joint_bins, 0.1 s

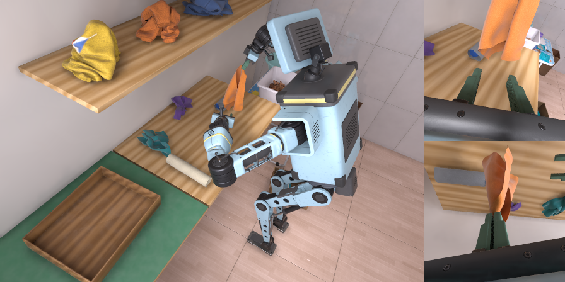R joints 138 22 -79 106 -87 101 63, 470 -51 391, 36 0 -93, -35 93 -13, 2. L joints 87 68 -82 127 107 -15 -40, 442 118 190, 33 -88 -34, -94 -35 0, 42. Torso joints 398. Base. Camera -97 1198 1149, 35 -63 -69, -82 -57 10

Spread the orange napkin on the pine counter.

128 128 128 128 129 129 143 0 134 127 121 130 109 133 149 95 128 128 128 128
